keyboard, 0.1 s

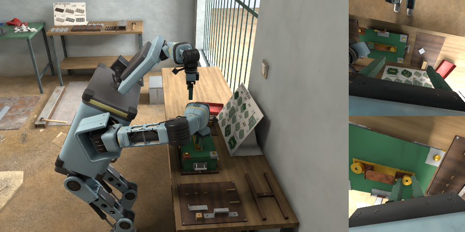R 129 954 1275, -1 100 0, 53 0 -85, 23. L 85 755 1477, 0 100 0, -2 0 100, 110. Base. Camera 1089, 0 52 85, 100 0 0

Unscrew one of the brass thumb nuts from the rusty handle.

R> q12 x4
